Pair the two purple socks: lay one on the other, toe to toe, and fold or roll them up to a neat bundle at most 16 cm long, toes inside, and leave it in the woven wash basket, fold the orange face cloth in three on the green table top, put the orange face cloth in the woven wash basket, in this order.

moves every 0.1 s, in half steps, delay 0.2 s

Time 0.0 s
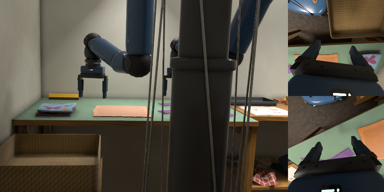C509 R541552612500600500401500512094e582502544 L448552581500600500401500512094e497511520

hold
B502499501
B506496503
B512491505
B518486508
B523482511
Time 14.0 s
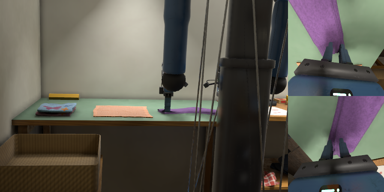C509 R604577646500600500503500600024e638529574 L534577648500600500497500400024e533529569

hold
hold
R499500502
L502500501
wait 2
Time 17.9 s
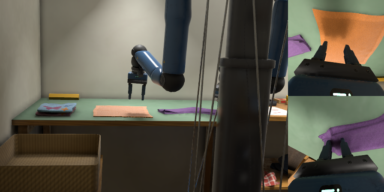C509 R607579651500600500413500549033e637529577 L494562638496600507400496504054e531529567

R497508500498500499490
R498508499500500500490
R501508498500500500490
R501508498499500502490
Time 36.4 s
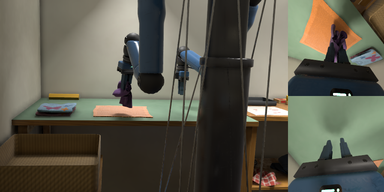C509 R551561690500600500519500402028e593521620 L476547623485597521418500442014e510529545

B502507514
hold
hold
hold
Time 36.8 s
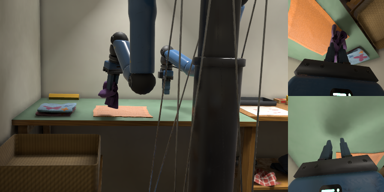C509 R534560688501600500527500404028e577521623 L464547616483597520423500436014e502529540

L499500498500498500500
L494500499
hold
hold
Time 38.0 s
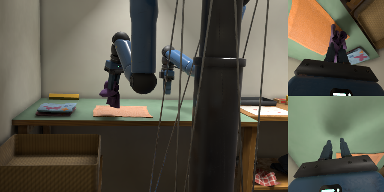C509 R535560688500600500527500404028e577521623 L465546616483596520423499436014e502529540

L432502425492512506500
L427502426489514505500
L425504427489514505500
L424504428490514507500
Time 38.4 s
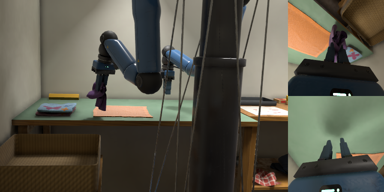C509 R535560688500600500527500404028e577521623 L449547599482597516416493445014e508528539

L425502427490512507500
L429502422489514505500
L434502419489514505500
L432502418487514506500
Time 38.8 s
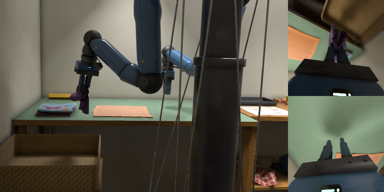C509 R535560688500600500527500404028e577521623 L434548585480597512412488454014e508528543

L429504422487514506500
L429508425489514505500
L429514425489516505500
L429522425489516505500
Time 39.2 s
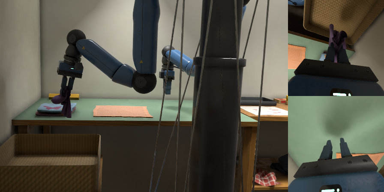C509 R535560688500600500527500404028e577521623 L420549567478597507408482465014e502529548

L431532428489514505500
L433542431488514503500
L438552435488516503500
L445566443487516506500
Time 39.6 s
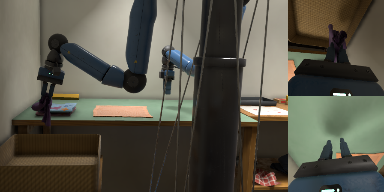C509 R535560688500600500527500404028e577521623 L404555551477597502405478476014e493529549

L453576454489514509500
L465588468493510514500
L478596481496504519500
L493602493495500522500
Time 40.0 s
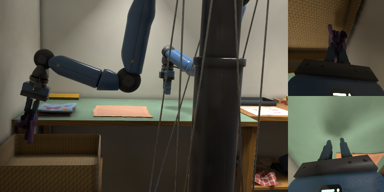C509 R535560688500600500527500404028e577521623 L393570539472596497405472488014e488529548

L506602501494498523500
L519598504485494524500
L532590505474488527500
L539576505473486528500
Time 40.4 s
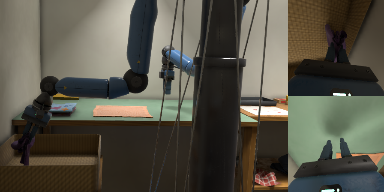C509 R535560688500600500527500404028e577521623 L392593537458591493410458489014e495529548

L540564507476488525500
L533550507482492519500
L525536505486494514528
L514520503492496510500
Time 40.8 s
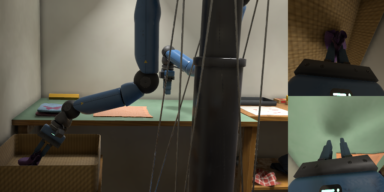C509 R536560688500600500527500404028e577521623 L401610539444577471421439491014e506529548

hold
hold
hold
hold
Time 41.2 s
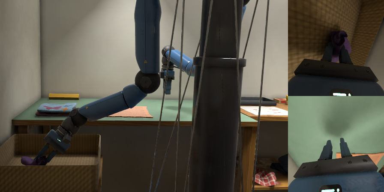C509 R535560688500600500527500404028e577521623 L403612539441574467424435491032e506529548

hold
hold
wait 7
R497500492 L492480513
R493500483 L482456527
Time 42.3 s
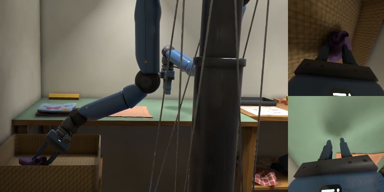C509 R535560688500600500527500404028e577521623 L403612539441574467424435491042e506529548

R487500470501502502500 L474430541
R482500462499504503500 L473410546499504496500
R481502457499504503500 L487396535493518483500
R480502456501502504503 L505390518487532473500
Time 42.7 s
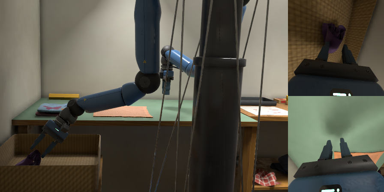C509 R533561683499600501526501403028e578522620 L399601546441574467424436492042e506529547

R480502451501502504500 L513386508485540467500
R476500446499504503504 L515388509484544465500
R473500441499504503500 L528406527487546466500
R471502438501504504503 L544430548488546467500
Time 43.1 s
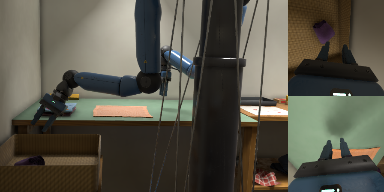C509 R529561673497600501523502403030e579524614 L400576550450583473413453517042e507529547

R471502438499506506500 L559458571490544471500
R473502437499506506500 L572482587493544471500
R473502437499504506500 L579496591494544473500
R471502435499504506505 L581500590495544474500
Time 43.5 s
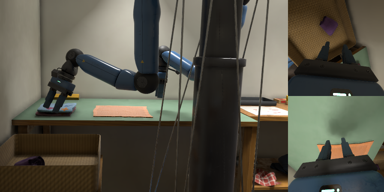C509 R522561659493600501519502402035e581526607 L411563563463591481417476550042e505529547

R469502434501504504500 L583502586498544475500
R466502431501504504500 L585502585501546476500
R468506430499506506500 L587504581501548476500
R470510429499506506500 L586508580502550474500
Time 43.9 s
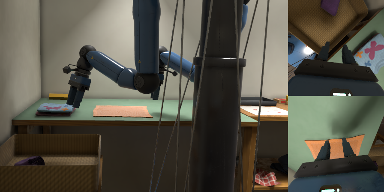C509 R516562645490599502516504401040e584527601 L429562583475596489436492576042e505529544

R465520422499506506500 L573520586505552475500
R462532417497506507503 L561534589507552478500
R463544422498506508500 L551548581508546480500
R469550432500504507500 L543552565508540483500
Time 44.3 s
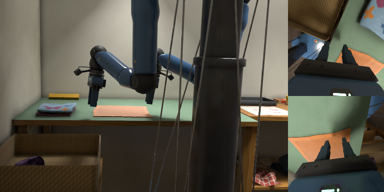C509 R508565628486599502511504401040e586528596 L446565601490599497469499595042e503529544

R484532461 L524534537506524491500
R494510487498502501503 L508512512
L501502502502500499500
hold
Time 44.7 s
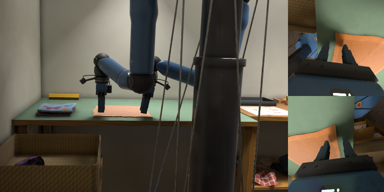C509 R503573616483598503508504400043e589529593 L454573612499600503492497600042e500529547

R501500502
hold
hold
hold
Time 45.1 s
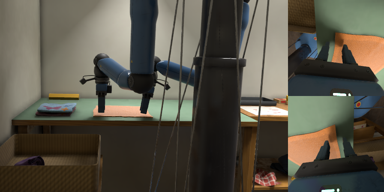C509 R503573616483598502508503400043e589529593 L454573612500600503492497600042e500529547

R497518499 L497520499
R494534502 L497538499500502500500
R496530501 L497534499
R498520501500502500485 L498520501500500500486
R501510504 L501510504
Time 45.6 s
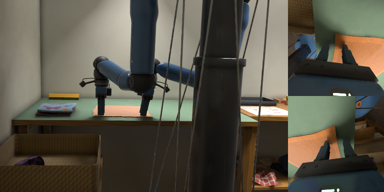C509 R502577616483598502508503400043e588529593 L453578612500600503493497600042e500529546

R499506510500500500471 L499506510500500500472
R497506514 L498506516
R498506516498500501490 L498508516499500498471
R500508514498500501493 L499508513
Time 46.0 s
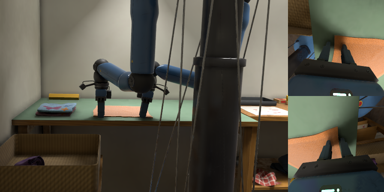C509 R502579617482598503507504400023e588529593 L453579613499600504493496600030e500529547

R500508514499500498493 L499508510
R501508509 L498508508
hold
hold
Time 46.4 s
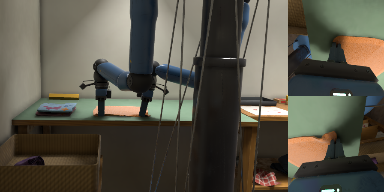C509 R501579620482598502507504400005e587528594 L453579616500600504493496600003e498529549

R502508503499500498490
R501504504 L499504506498500501500
R500482512494500494500 L499480513493500500500
R498458526489500491500 L498456526487502499500
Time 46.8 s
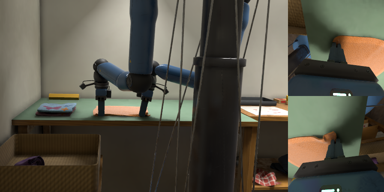C509 R501579621482598502507503400004e587528594 L453579617500600504493496600003e498529549

R493450548485500488500 L493448550487502502500
R492458565482500488500 L491456570489500505500
R494476574482500488500 L492474579491500504500
R493494577482500488500 L494492581488502501500
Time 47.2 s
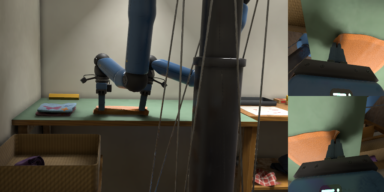C509 R501572627487599495507496400004e580527598 L452572623499600497494503600003e493529558

R493512569483500489500 L492512575482502498500
R495524561486500490500 L492526565478500495500
R497534543487500492500 L495534547480500494500
R498534526490500492522 L499534527486502497523
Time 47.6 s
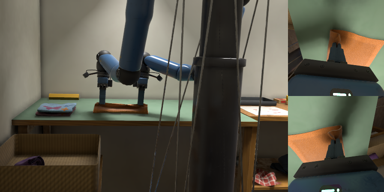C509 R499570643496598481506482402004e568522610 L451570640499599486495514599003e485524577

R500520512 L499520510493500500500
R501506502
L502500499500500500500
hold
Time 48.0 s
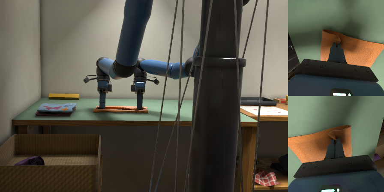C509 R498576650502597474505474404013e562517617 L450577647501597474495526596003e481518589

hold
hold
hold
hold
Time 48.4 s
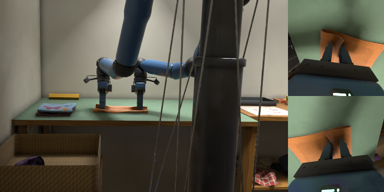C509 R498576649501597474505474403026e562517617 L450577647501597474495526596026e481518589

R499496527506500501500 L498496526506500501500
R498494554510500501503 L498494554513500501503
R496492574514500500500 L496494574514500500500
R497494583517500501511 L494492581517500501511
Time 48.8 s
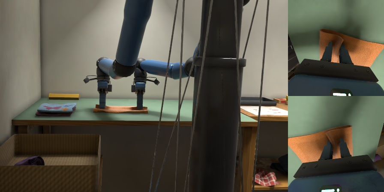C509 R498576652501597476505476403026e561517618 L450576649501597476495524597026e481517590

R498490585518500502500 L493490584520500501500
R498490580520500501516 L494490581520500501505
R498490573517500501500 L494490574517500501500
R499492560514500500500 L496492560514500500500
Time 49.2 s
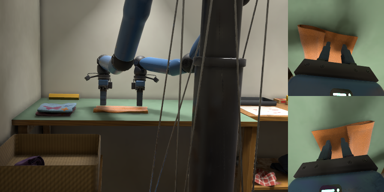C509 R498574672500599489505489401042e557511626 L448575669500599490495510599042e477509602

R500496536510500501500 L499496534
L500498512
R500498500
hold
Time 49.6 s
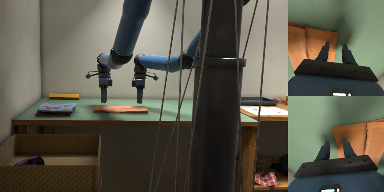C509 R497573682500600498505498400042e556509629 L448574679500600497495503600042e476505607

hold
hold
R502520496 L499520496
R504538492 L502536492
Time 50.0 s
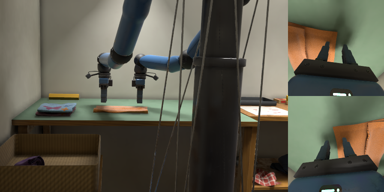C509 R497573682500600498505498400042e556509629 L448573679500600498495502600042e476505607

R503534493 L503534493
R499520496500500500486 L501520497501500502486
R500510493 L499508496
R501508487500500500472 L501508490500500500472
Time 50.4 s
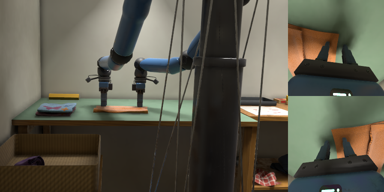C509 R498579681500600498505498400042e556510628 L448579678500600498495502600042e476505607

R502508484 L500508486
R500508486500500500463 L500508486502500499476
R501508487 L501508483
R504508488 L500508486
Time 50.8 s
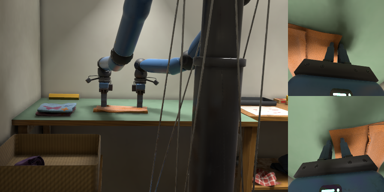C509 R498579679500600498505498400022e557510627 L448579677500600498495502600015e477506605

R506508491 L500508488
hold
hold
hold
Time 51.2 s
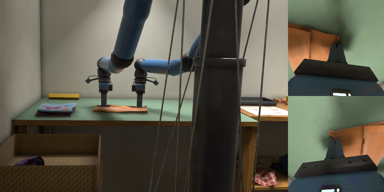C509 R497579677499600499505499400004e558512625 L448579675500600499495501600004e477509602

R502482489503500498500 L499482488503500501500
R502454477511500498500 L499454477510500501500
R500440460516500499500 L499440458516498502500
R502442441517498501500 L500440438516498502500
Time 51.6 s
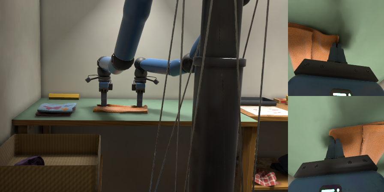C509 R497576675499600501505501400004e559513624 L448577673500600501495499600004e478511600

R505456427517498501500 L501454425518500502500
R503472421517500501500 L501470418518500502500
R504490418517500501500 L502490415517498501500
R501504418517498501500 L500504413517498501500
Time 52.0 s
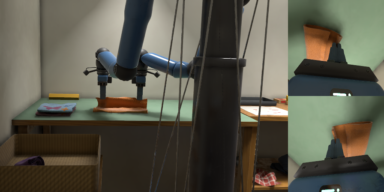C509 R498565662498599515506515401003e564520613 L449566659499599515494485599003e483521583

R501522422517498501500 L501522418517500501500
R501536430517500501500 L502536427517500501500
R503542450514500500500 L502540448516498502500
R503540472510500501523 L501538468511498502522
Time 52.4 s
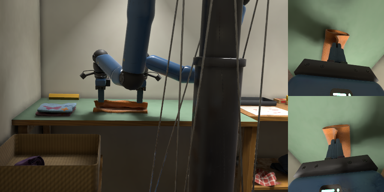C509 R498568644498596528507528404003e572525601 L449568641498596527494473596003e491528562

R501524490 L501524487506500501500
hold
hold
R500500500502498499500 L500500500
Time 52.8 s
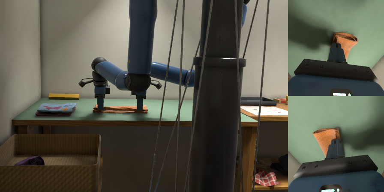C509 R498574639497594534506534406003e576526597 L449574635497594534493466594011e497529551

hold
R502500499500500500500
R500500500
hold
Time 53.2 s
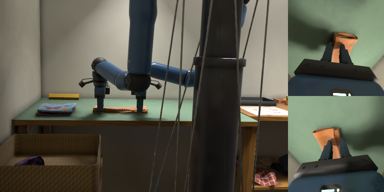C509 R498575639498594534507534406026e576526597 L449575635497594534493466594025e497529551

hold
hold
R501484483490500499509 L501484483490500499510
R498470472478500500534 L506470472479500497535
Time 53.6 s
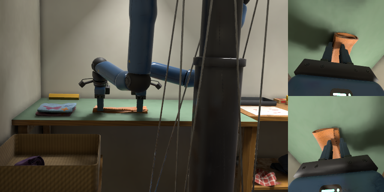C509 R498575639498594534507534406026e576526597 L449575635497594534493466594025e497529551

R491468501474500498500 L510468501474500498500
R487474530476500497500 L509474532476500499500
R488484529486500500500 L507484532484500498500
hold
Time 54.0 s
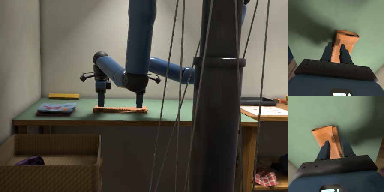C509 R497569638499598520507520402047e573525599 L451569634498598520493480598035e494529555

R500498500500500500500
hold
hold
hold
